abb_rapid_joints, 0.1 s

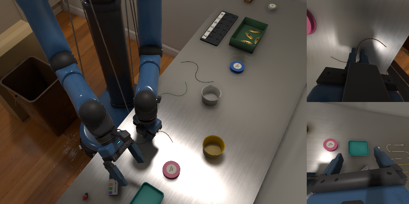R joints -28 29 81 9 -66 142, 659 132 130, 54 45 -71, 82 -48 31, 94. L joints -4 9 104 1 -111 -34, 482 184 19, 2 -1 -100, -62 -78 0, 15. Torso joints 705. Camera 984 218 968, -57 -1 -82, 4 100 -3
T_ROB_R: MoveAbsJ [-28.3,29.3,81.2,9.0,-66.5,141.6], vmax, fine, tool0;
T_ROB_R: g_MoveTo 94.0;
T_ROB_L: MoveAbsJ [-4.2,8.5,103.9,0.6,-111.1,-34.2], vmax, fine, tool0;
T_ROB_L: g_MoveTo 14.9;
Set_torso [705.0];

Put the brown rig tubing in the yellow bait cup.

T_ROB_L: MoveAbsJ [-4.2,8.4,103.6,0.6,-110.7,-34.2], vmax, fine, tool0;
